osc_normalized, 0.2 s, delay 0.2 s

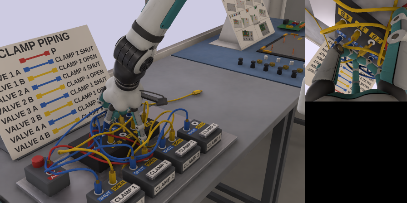R 608 262 100, 48 -22 -85, 42 91 0, 2, tips 0 -9 134, 108 -34 134, 6 7 132, -6 7 133, -104 -34 137. Base. Camera -1 843 558, 57 -69 -45, -77 -64 -1

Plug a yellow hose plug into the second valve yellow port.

[0.020, 0.009, -0.031, 0.000, 0.000, 0.000, 1.00, 0.000, 0.000, 0.000, 0.000, 0.000, 0.000, 0.000, 0.000, 0.000, 0.000, 0.000, 0.000, 0.000, 0.000, 0.000, 0.000, 0.000, 0.000]
